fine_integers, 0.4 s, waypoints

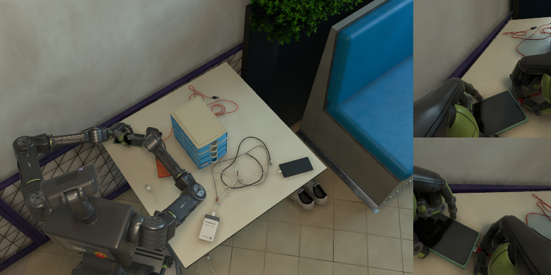R 560 21 -1, -3 31 -95, 99 11 1, 1, tips 17 34 107, 19 56 108, 7 45 63, -10 43 56, -22 42 51. L 552 108 14, 4 -41 -91, -100 -7 -2, 47, tips 18 -4 124, 14 -86 125, 6 -45 63, -10 -43 56, -22 -42 51. Base. Camera -366 -559 1812, 48 14 -86, 25 -97 -2
56041,2141,-109,-19295,-21603,-3147,108,1690,3425,10654,1861,5572,10844,678,4495,6286,-992,4302,5593,-2221,4208,5109,55160,10830,1401,20644,-19301,4635,4679,1795,-376,12438,1446,-8567,12539,626,-4544,6258,-1014,-4286,5565,-2201,-4155,5075,0,0,0

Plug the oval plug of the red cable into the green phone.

55866,2743,-203,-19716,-21176,-3241,7,2187,5474,9451,2248,3821,9641,677,4518,6338,-1004,4330,5624,-2182,4196,5144,54911,10566,687,20614,-19423,4671,3084,1498,-3973,11938,1954,-4752,11741,629,-4467,6323,-1014,-4286,5665,-2101,-4155,5175,-5,4,3
